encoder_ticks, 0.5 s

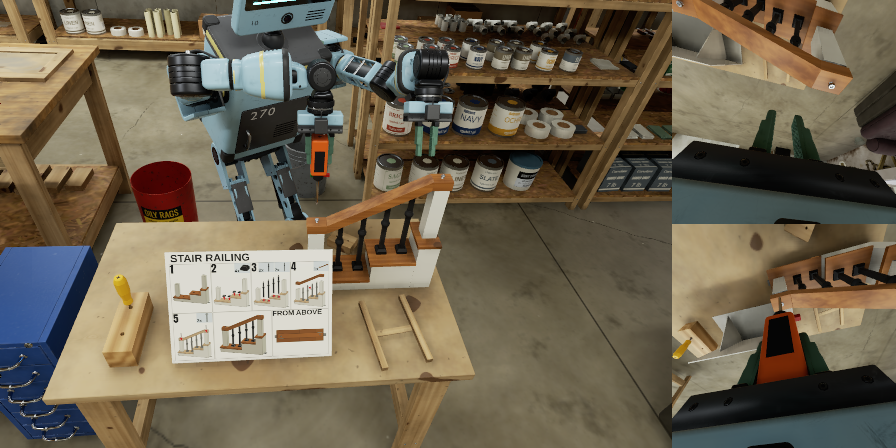R joints 146 22 -104 87 -76 91 -89, 550 -119 438, 22 -13 -97, 50 87 0, 42. L joints 119 3 -41 41 52 -96 0, 715 91 486, 41 -23 -88, 49 87 -1, 24. Torso joints 427. Base. Camera 1334 -673 1058, -59 47 -66, 58 81 7
3705,2299,869,3036,1184,3085,1035,42,3406,2077,1583,2520,2642,952,2049,24,427,0,0,2048

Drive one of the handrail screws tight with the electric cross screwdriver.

3674,2305,855,3000,1151,3065,995,32,3404,2078,1583,2524,2642,950,2051,24,427,0,0,2048
